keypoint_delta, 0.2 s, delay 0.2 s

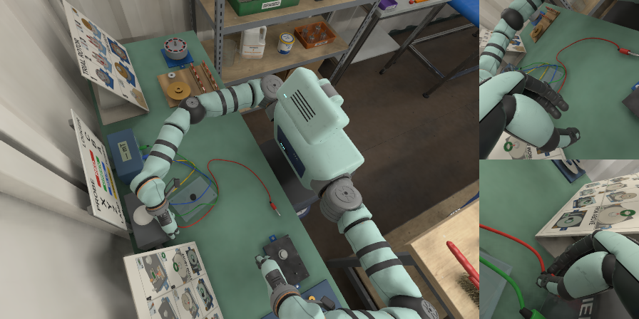R -137 814 131, 0 100 0, 43 0 -90, 6, tips 22 31 104, 18 49 105, 3 50 105. L 140 657 -2, 0 100 0, 43 -1 -90, 23, tips 13 -21 104, 18 -57 105, 3 -57 105. Base. Camera 859, 9 90 43, 99 -10 0

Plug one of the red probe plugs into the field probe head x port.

R508500506498500505503500493t491496500i500506501m500500500 L500500500502500496498500504t500500500i500500500m500500500 B500500500
